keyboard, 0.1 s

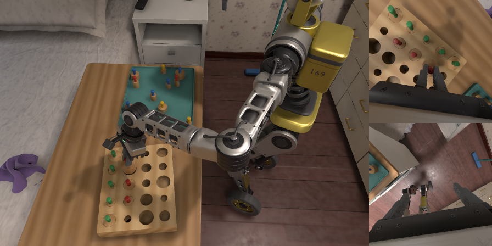R 200 673 1188, 0 100 0, 46 0 89, 110. L -196 806 444, -27 95 -16, -51 0 86, 14. Base. Camera 923, -1 80 60, 100 1 0

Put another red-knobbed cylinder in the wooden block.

L> f4 w1 x14
